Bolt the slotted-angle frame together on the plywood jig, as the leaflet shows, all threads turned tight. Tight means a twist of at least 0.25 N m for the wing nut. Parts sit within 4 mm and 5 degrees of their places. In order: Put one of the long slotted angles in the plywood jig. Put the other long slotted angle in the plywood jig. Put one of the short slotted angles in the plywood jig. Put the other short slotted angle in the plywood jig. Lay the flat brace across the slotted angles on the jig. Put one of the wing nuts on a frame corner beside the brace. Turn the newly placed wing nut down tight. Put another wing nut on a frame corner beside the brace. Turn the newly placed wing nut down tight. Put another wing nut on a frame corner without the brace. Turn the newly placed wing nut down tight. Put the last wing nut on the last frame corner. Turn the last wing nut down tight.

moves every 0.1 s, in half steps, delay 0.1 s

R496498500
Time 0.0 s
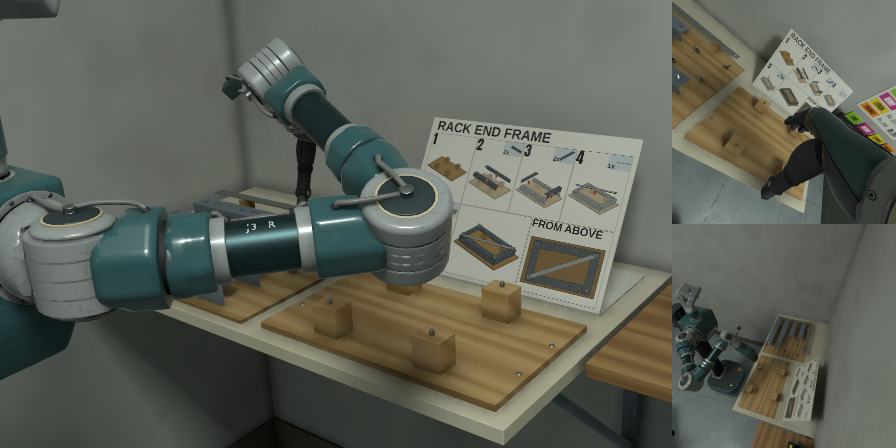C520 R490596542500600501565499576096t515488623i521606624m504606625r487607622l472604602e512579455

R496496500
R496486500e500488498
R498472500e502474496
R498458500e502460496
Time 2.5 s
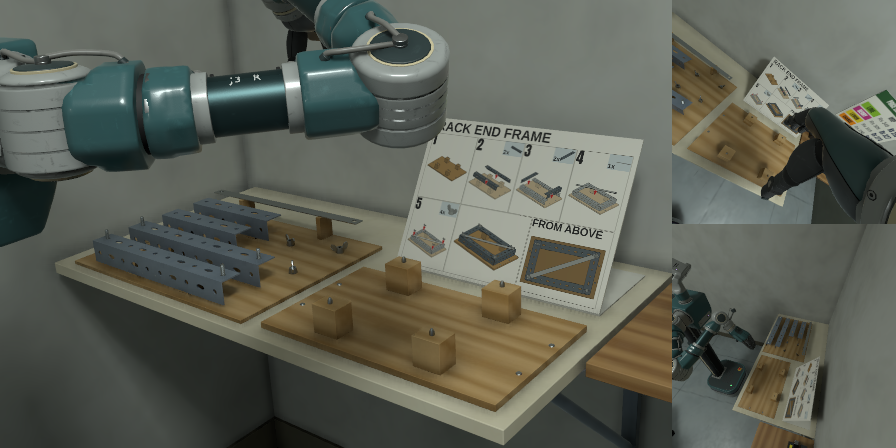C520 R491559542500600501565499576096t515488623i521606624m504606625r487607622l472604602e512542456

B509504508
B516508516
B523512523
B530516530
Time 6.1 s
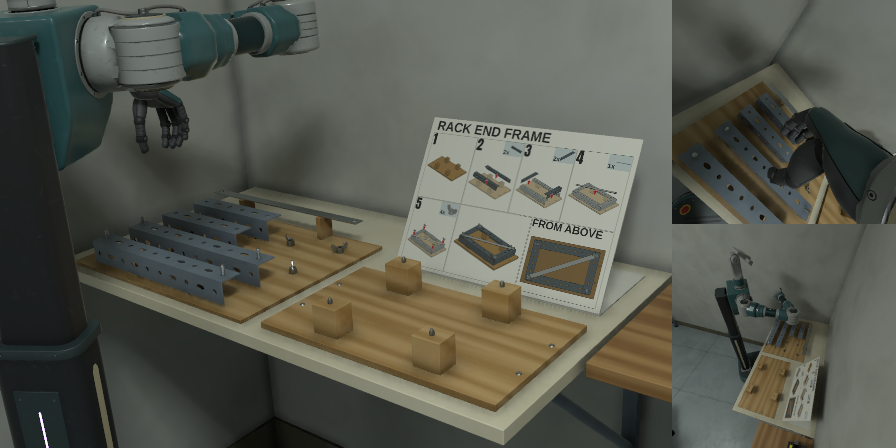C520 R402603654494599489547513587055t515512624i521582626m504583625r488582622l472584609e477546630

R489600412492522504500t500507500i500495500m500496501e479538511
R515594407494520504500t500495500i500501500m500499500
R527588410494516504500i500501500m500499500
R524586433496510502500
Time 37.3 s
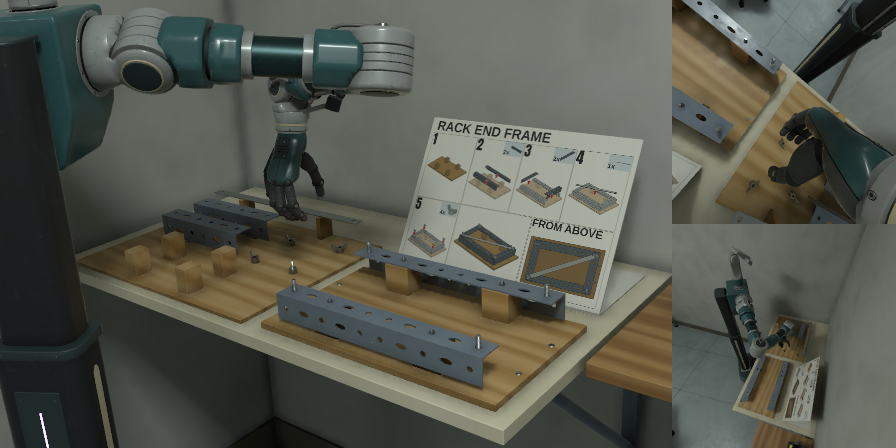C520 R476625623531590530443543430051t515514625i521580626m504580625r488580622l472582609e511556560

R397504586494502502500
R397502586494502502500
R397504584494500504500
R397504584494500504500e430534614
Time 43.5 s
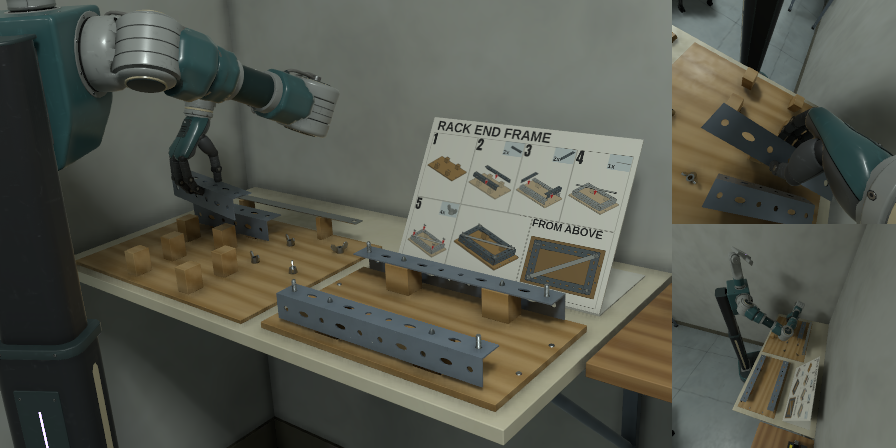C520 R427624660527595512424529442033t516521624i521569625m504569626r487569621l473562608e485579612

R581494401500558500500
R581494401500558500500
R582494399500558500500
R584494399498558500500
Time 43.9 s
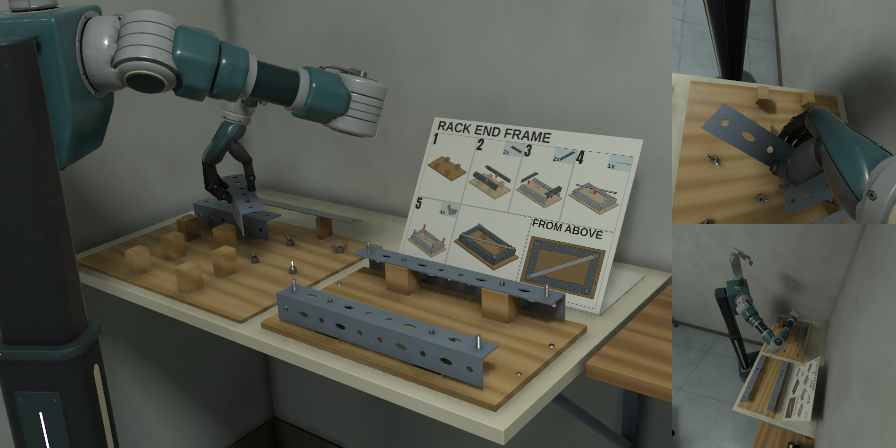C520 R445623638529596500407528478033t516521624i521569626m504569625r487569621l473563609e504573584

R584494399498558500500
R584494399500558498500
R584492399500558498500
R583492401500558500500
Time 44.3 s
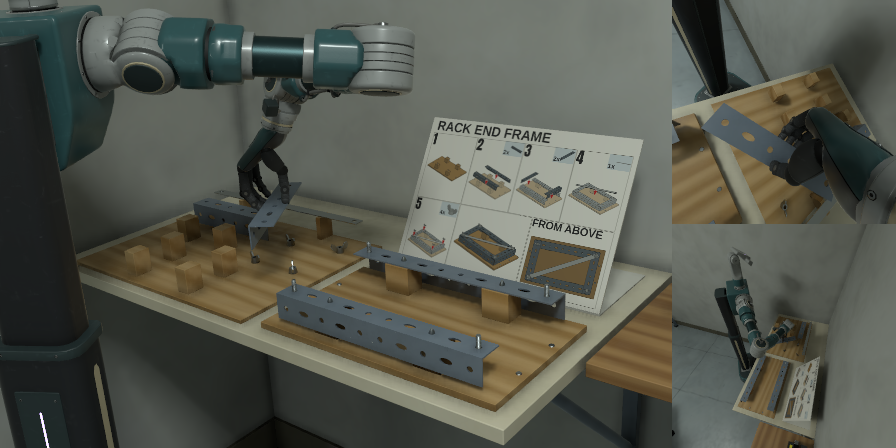C520 R464623617526596487406528519033t516521624i521569626m504569625r487569621l473563609e512548553

R579494407500554500500e457366418
R572502418500548498500e458404434
R553520439500536498500
R532540462500522498500
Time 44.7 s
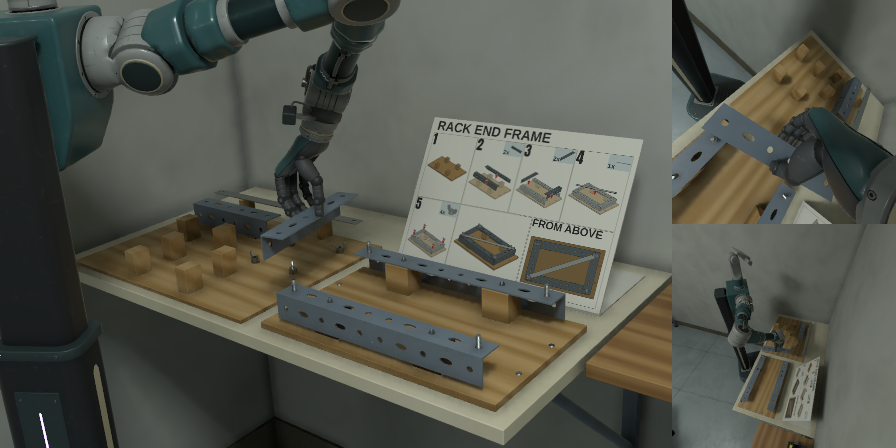C520 R480623597519596478420528553033t516521624i521569626m504569625r487569621l473563609e505519535

R513554483498510500500
R502558496
R498550500
R496536498
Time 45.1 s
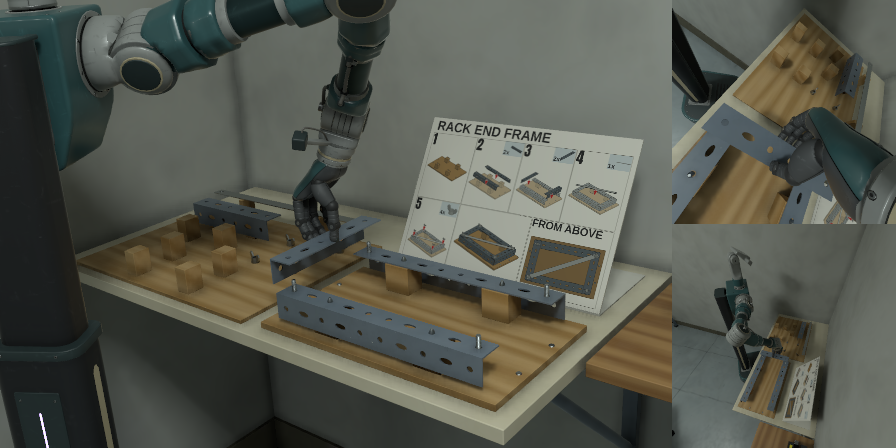C520 R485633592516596476426528561033t516521624i521569626m504569625r487569621l473563609e506521536

R496518498
hold
hold
R496496500
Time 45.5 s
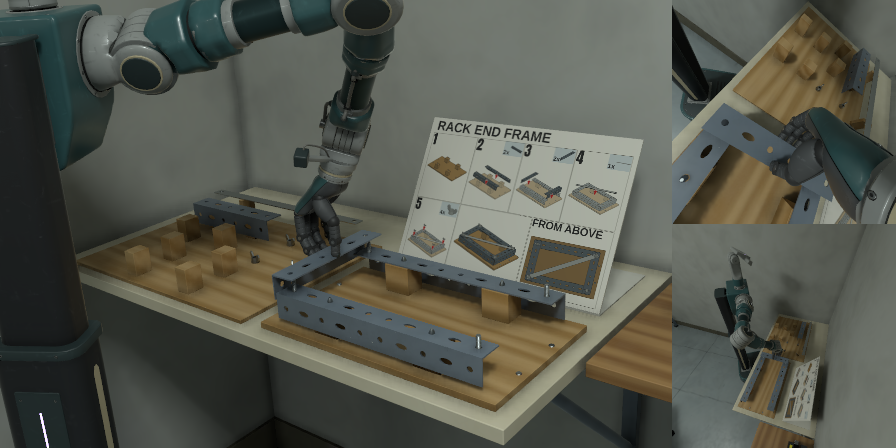C520 R485639592517596475426529561033t516521624i521569626m504569625r487569621l473563609e508524539

hold
hold
Rt502533488l499500500
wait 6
R502502496
R506508494502500500500
R504506494
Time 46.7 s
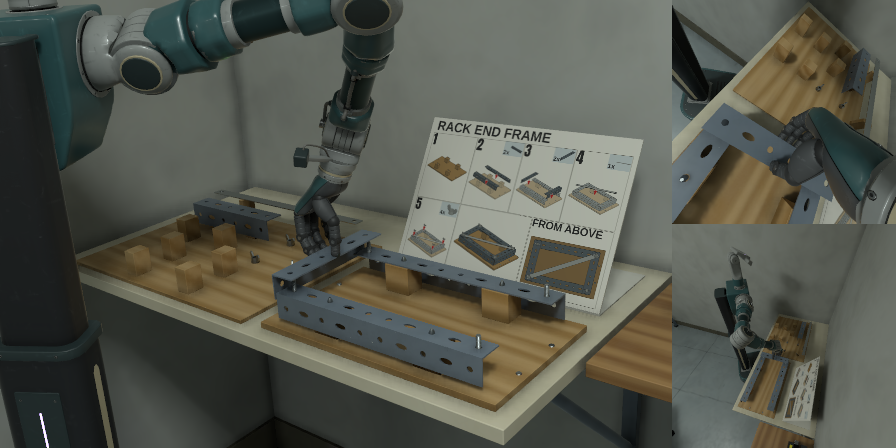C520 R485639592517596476426529561033t516521624i521569626m504569625r487569621l472563609e508524539

hold
R496496500500500500500
hold
R496498500
hold
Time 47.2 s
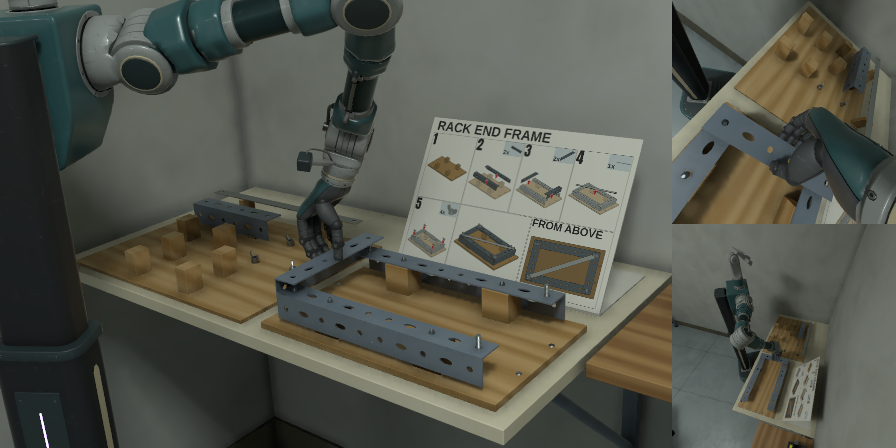C520 R486640591516596476426528561033t516521624i521569626m504569625r487569621l472563609e508525539

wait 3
R498498500498500502500
R498500500
R498502500
R498504498
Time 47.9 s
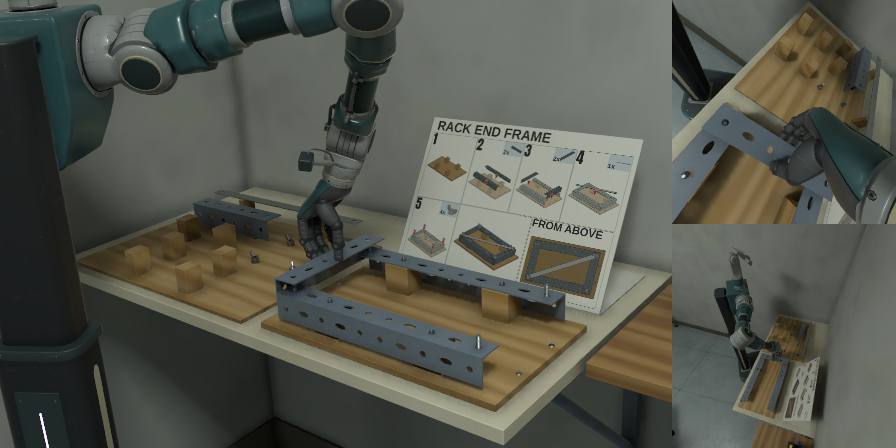C520 R486641591515596475426528561033t516521624i521569626m504569625r487569621l472563609e508525539

R498508498t501533488i499479493m501488496r500498500l500501500
R496510500
R496508500
R496508500
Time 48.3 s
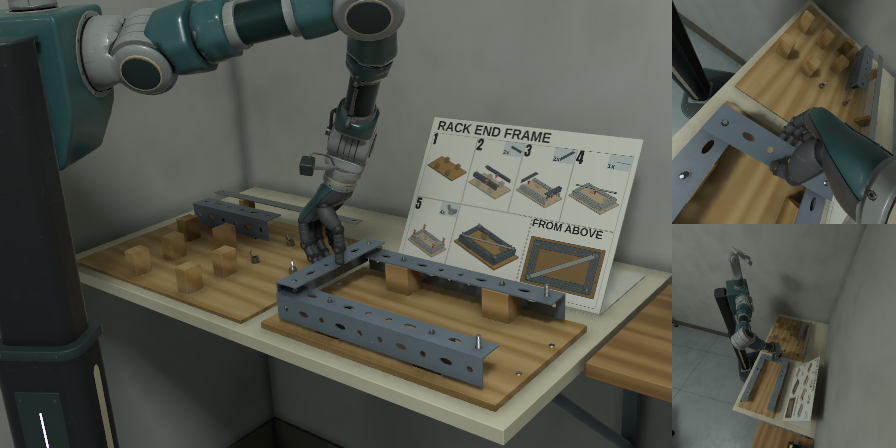C520 R487643591515596475426528561033t515521624i521569626m504569625r487569622l472564609e508527540

R496508498r501497500l500499500
R496510498
R498508500
R498506500
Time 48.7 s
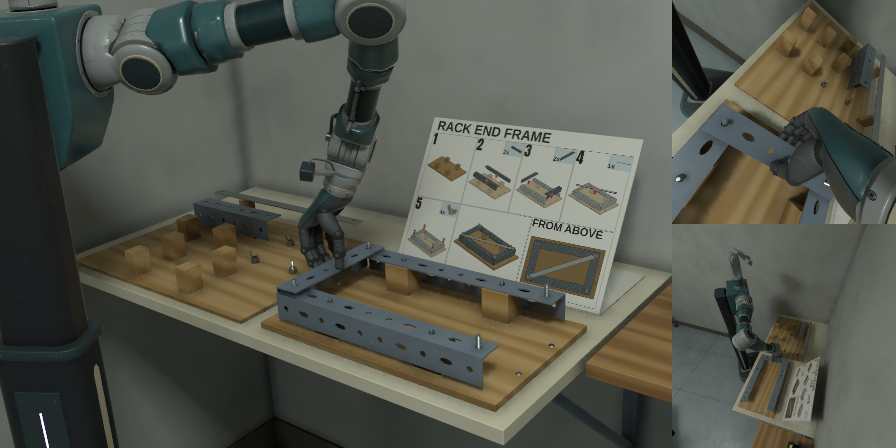C520 R486645591515596475426528561033t515521624i520569626m504569625r488569622l472564609e509528541

R496504500i500480494r500496499
R496502498
R496502498
hold
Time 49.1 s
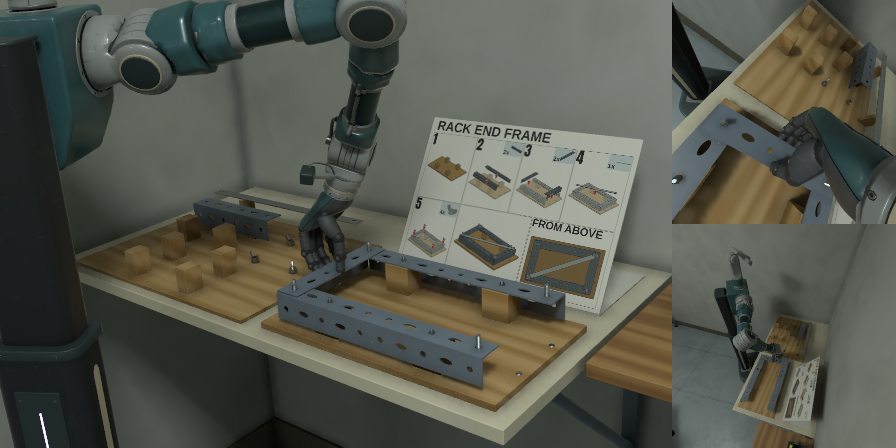C520 R486646591516596475426528561033t515520624i521568625m504568625r488568622l473563609e509529541

hold
R498498500500500500500
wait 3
R496498500
Rt503534488m500490496l499501500
hold
hold
Rt502525493i499486496m500493498r500498500
Rt500507499i500496499m500498499r500499500l500499500
Rt500499500i500501500m500501500r500501500l501500500
R498500498t500499500i500502500m500501500r500502500l500501500
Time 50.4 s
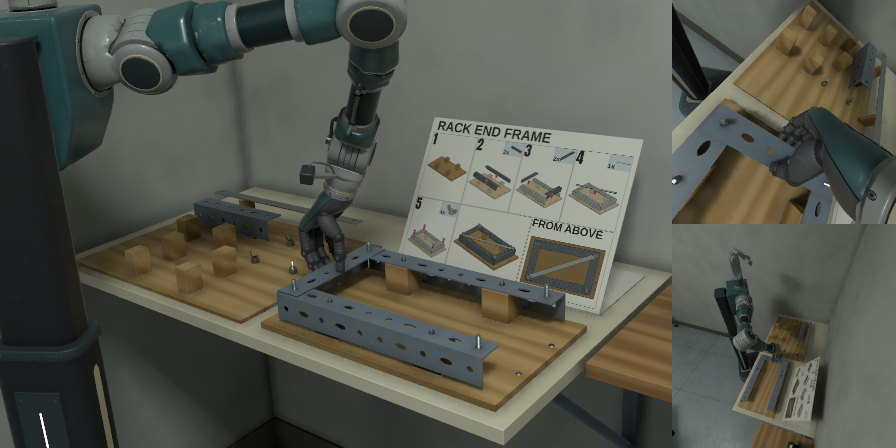C520 R486646591515596475426528561034t515519624i521568626m504569625r488568622l472564609e509529541

Rt500498500i500502500m500502500r500503500l500503500
Rt500497500i500502500m500503500r500503500l500503500
Rt500494500i500506500m500506500r500507500l500508500
Rt500491500i500510500m500510500r500510499l500515500
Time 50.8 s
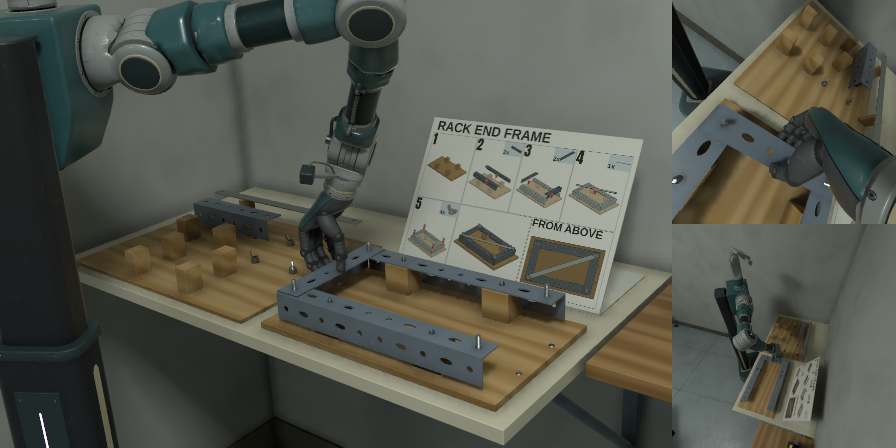C520 R486646591516596475426528561038t515518624i521571626m504572625r488571622l472567609e509529541

Rt500492500m500508500l500515500
hold
Rt500501500
Rt500503500
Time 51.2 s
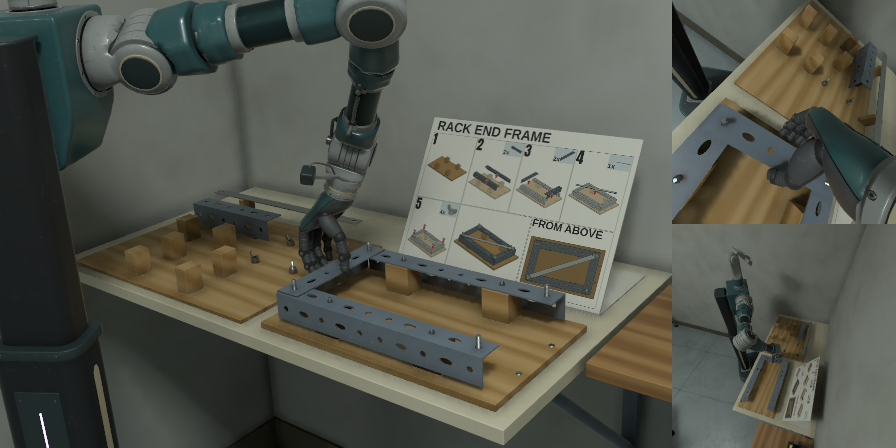C520 R487646591515596475426528561056t515510624i521580626m504580625r488581621l472583609e509529541

R496494500
R496478500t500502500
R496456500498500500500
R494434500
R491422511500496500500t500502500i500499500r500499500
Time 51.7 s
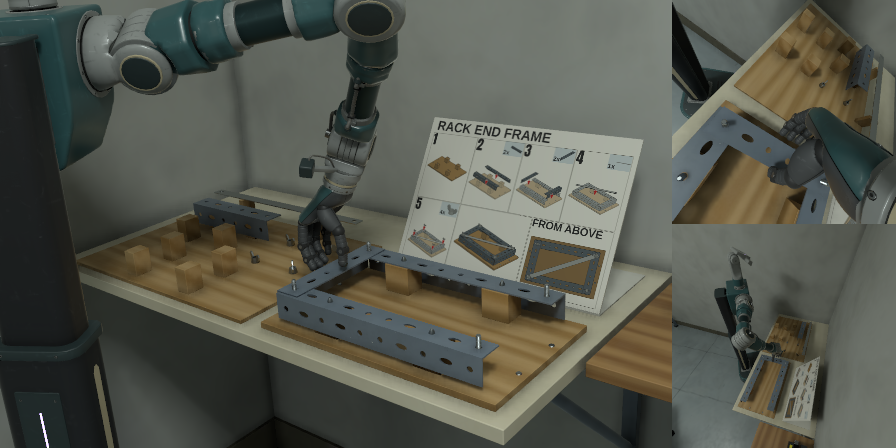C520 R486642591515596475426528561053t515513624i521580626m504581625r488581621l472583609e508526540

R476426539500482500500t500501500m500499500
R458442572500466500500
R443472599500454500500
R438494612500450500500
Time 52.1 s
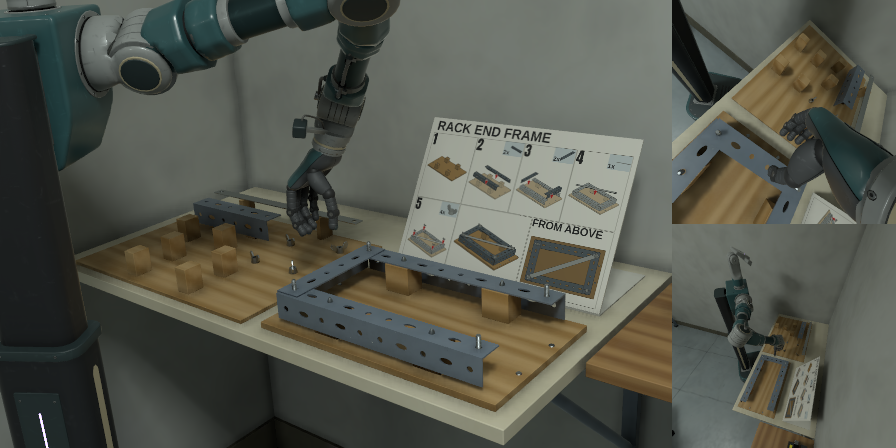C520 R482627599519596477419528551051t516514624i521580626m504580625r488580621l472583609e507523538

R436504616500448500500
R434504614500446500500
R432504614500446500500e485642627
R432504612500446500500
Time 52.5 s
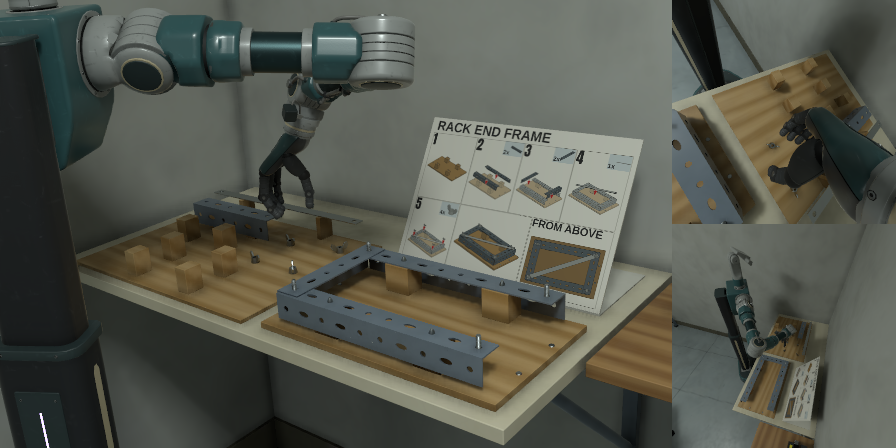C520 R469626623526596486406528517051t516514624i521579626m504580625r488580621l472583609e512553557

R432502612502446498500
R434504610502446500500
R436502612502448500500
R436502610500448500500
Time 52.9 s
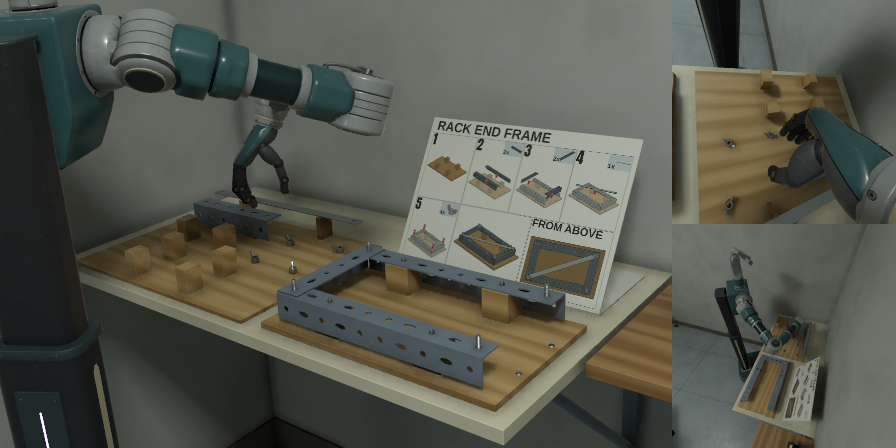C520 R456627647529596497406528480051t516514624i521579626m504580625r488580621l472583609e502574586

R434502610500446500500
R436504610502446500500
R438508610502448500500
R443518599502452500500
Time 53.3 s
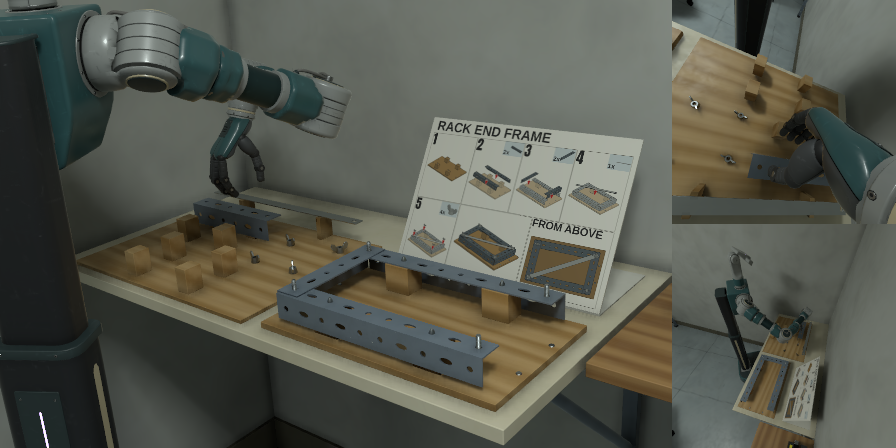C520 R442628672528596508421527446051t516514624i521579626m504580625r488580621l472583609e484578613

R458542570502464500500
R476560539502478500500
R491556515
R496538502
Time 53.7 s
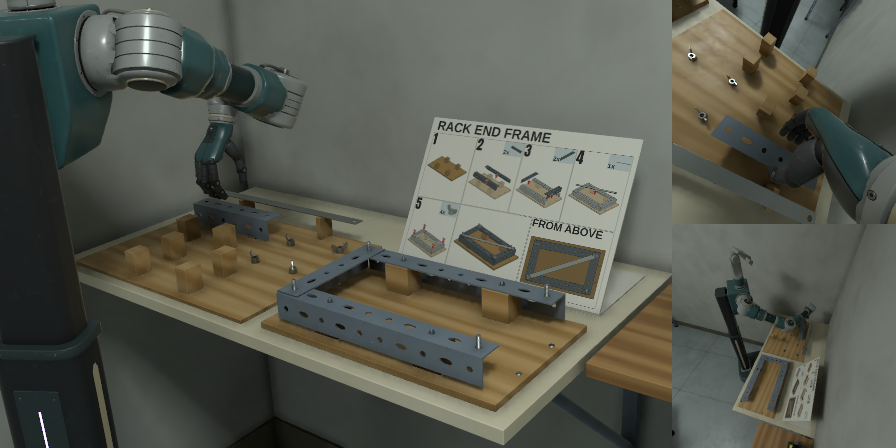C520 R433636688524596515438527426051t516514624i521579626m504580625r488580621l472583609e466578628

R498520498
R498506498502500500500
hold
hold
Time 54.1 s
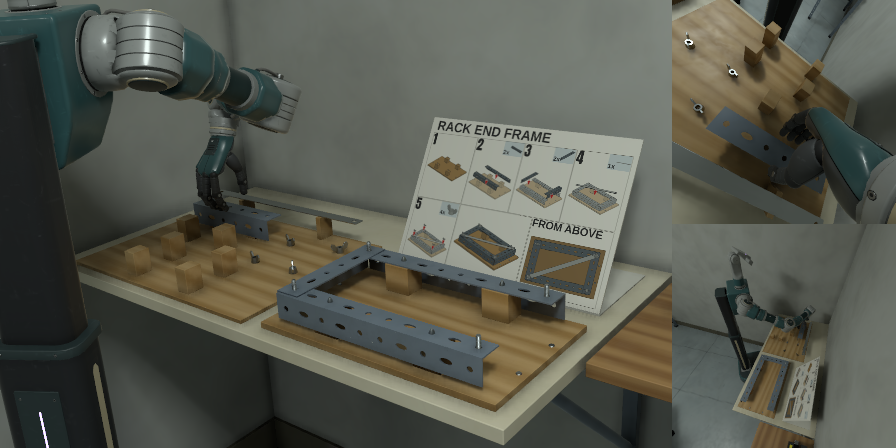C520 R433641689524596516439528426051t516514624i521579626m504580625r488580621l472583609e464579628

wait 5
R500498496
hold
hold
hold
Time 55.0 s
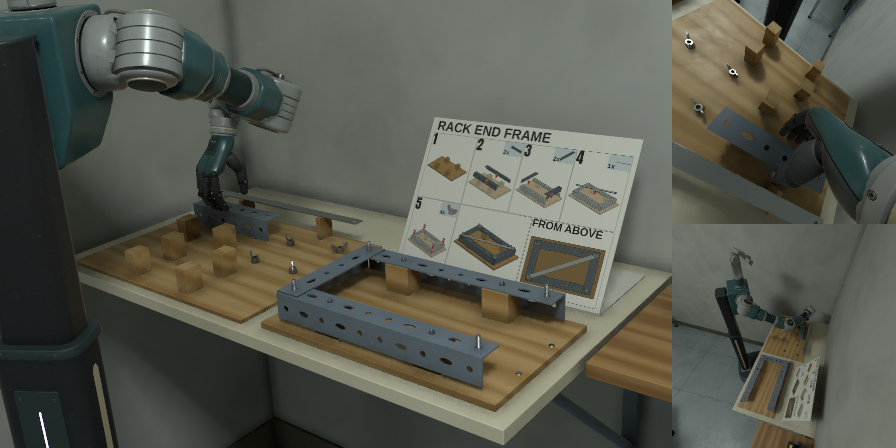C520 R433641689524596516439528426051t516514624i521579626m504580625r488580621l472583609e465579628

R500514496
R502528494502500500500
R502534494
R500526496
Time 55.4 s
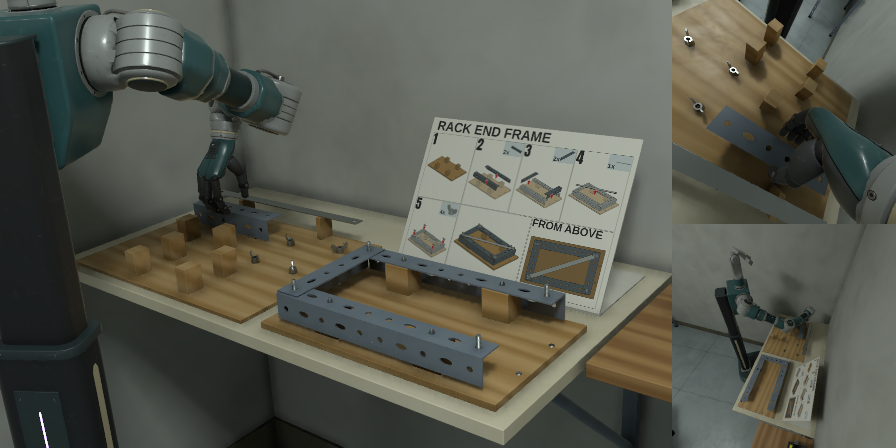C520 R434644688524596517439528426051t516514624i521579626m504580625r488580621l472583609e464580627

R496514498
hold
hold
Rt499503500i500497500m500497500r500497500l500498500
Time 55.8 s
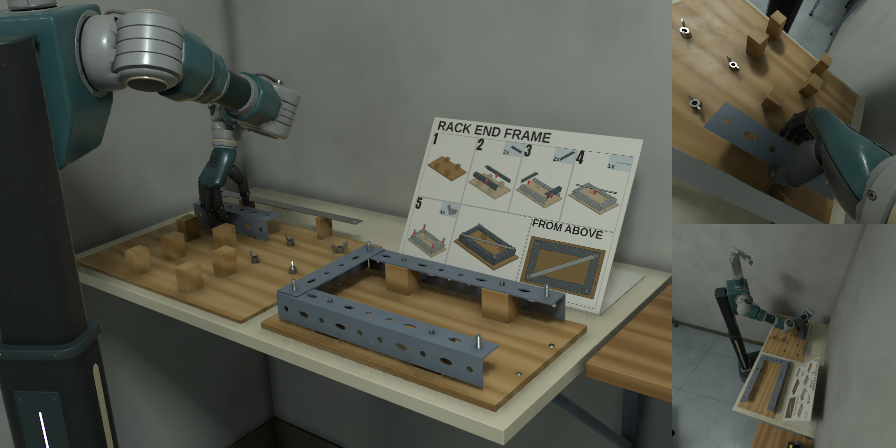C520 R434648688524596517439529426051t516514624i521579626m504580625r488580621l472583609e464582627

Rt499505500i500495500m500495500r500495500l500496500
Ri500495500m500495500l500496500
Rt500499500i500494500m500495500r500495500l500496500
Ri500494500m500495500r500495500l500496500
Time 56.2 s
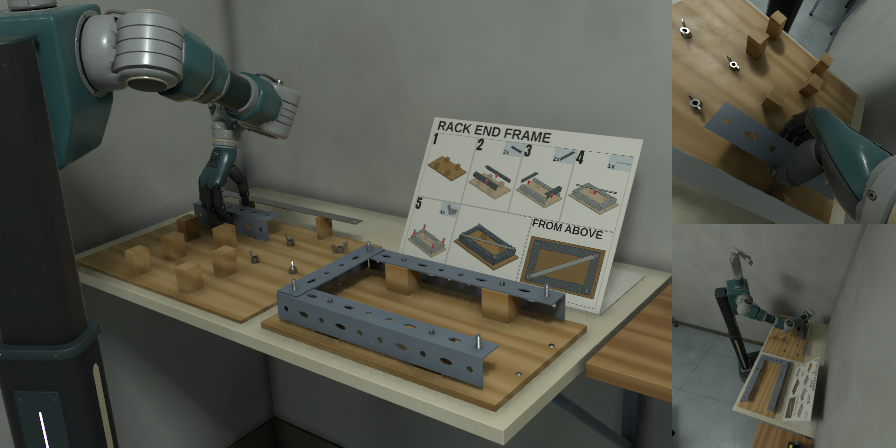C520 R434648688524596517439529426044t515516624i521575626m504575625r488576621l473579609e464582627

Ri500497500m500495500l500496500
Rt500508499i500496499m500499499r500494500l500493500
Rt501522497i499491498m500497499l500493500
Rt503534492i499485496m500494498l500495500
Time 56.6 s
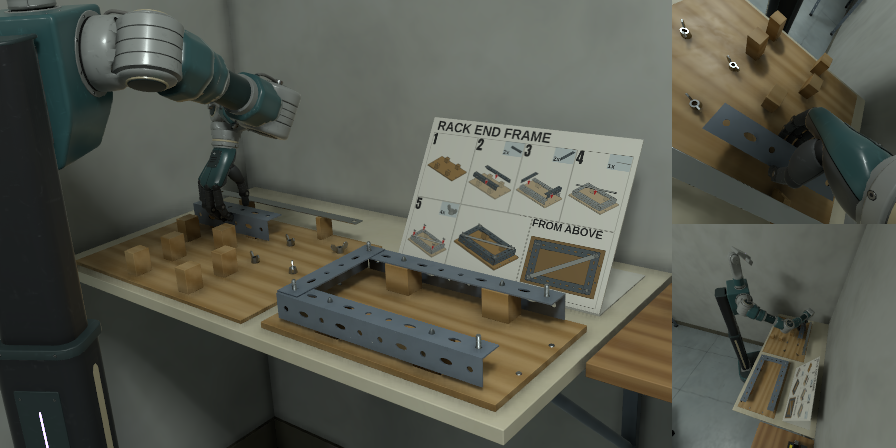C520 R434648688524596517439529426041t515515624i521571626m504572625r488570622l473573609e464582627

R500500498t502526494i499486496r500496499
Rt502527493i500483496m501491498r500495499l500497500
Rt502528492i500482496m501490498l500496500
Rt503530491i500481495l500496500
Rt503532489i499480494m500489497l500496500
